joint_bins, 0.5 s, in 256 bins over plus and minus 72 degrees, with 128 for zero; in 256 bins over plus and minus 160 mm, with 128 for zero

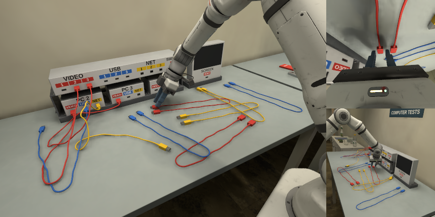R joints 14 38 96 45 46 -107, 668 -35 28, 26 46 -85, -87 49 0, 28. Torso joints 404. Camera 141 381 412, 65 -55 -53, -67 -74 -5

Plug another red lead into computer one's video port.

128 129 128 129 127 126 0 128
